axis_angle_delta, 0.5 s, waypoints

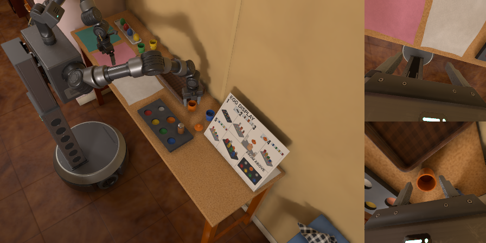R 572 -516 55, 0 0 -100, 91 -42 0, 68. L 314 -44 202, 0 0 -100, 0 -100 0, 110. Camera -174 -1389 1486, 35 46 -82, 80 -60 1

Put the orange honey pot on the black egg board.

right position: 0.0 0.0 -2.5; rotation: -0.66 -0.75 0.08 0.4
left position: 0.0 0.0 0.0
